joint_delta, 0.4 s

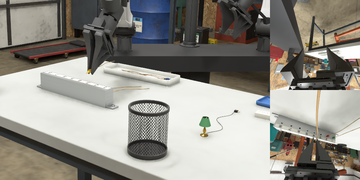R joints -10 46 61 29 108 9, 639 -453 68, 60 -42 -68, 48 87 -11, 8. L joints 37 -8 118 43 61 -31, 270 68 109, 4 -62 -78, 97 21 -13, 75. Camera 1857 -494 389, -95 13 -30, 13 99 3

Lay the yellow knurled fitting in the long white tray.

R453452546522315337495
